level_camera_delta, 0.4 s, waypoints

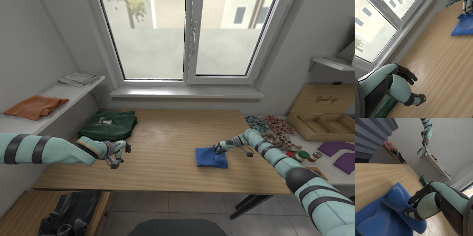R 238 619 398, -37 93 0, -93 -37 2, 5, tips 11 24 105, 19 41 105, 1 41 107. L -236 479 291, 0 100 0, -21 0 -98, 36, tips 13 -15 105, 18 -64 105, 3 -64 105. Base. Head 0 40. Camera 1531, 0 66 75, 100 0 0

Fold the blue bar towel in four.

R505501499501500504495t504523493i497486494m503491495 L500500500500500500500t500500500 B500500500
